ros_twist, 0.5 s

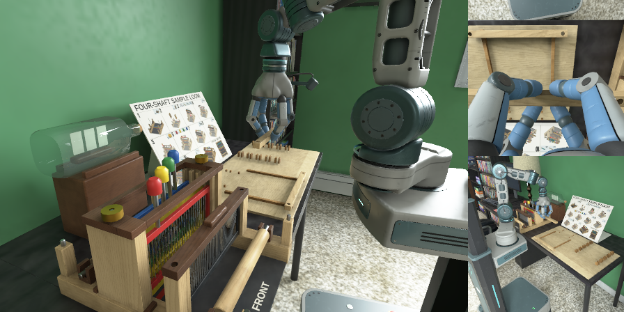R 403 -30 208, 0 -1 -100, 81 59 0, 23, tips 0 -20 155, 20 0 156, 0 22 156, -21 0 156. Base. Camera 328 679 388, 23 -92 -33, -97 -25 2

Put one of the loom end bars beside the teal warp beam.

twist: {linear: {x: 0.121, y: 0.146, z: 0.060}, angular: {x: 0.00, y: 0.00, z: 0.00}}
gripper: {position: 0.008}
thumb: {thumb_x: 0.000, thumb_y: 0.000, thumb_z: 0.000}
index: {index_x: 0.000, index_y: 0.000, index_z: 0.000}
middle: {middle_x: 0.000, middle_y: 0.000, middle_z: 0.000}
ring: {ring_x: 0.000, ring_y: 0.000, ring_z: 0.000}
cmd_vel: {linear: {x: 0.000, y: 0.000}, angular: {z: 0.000}}
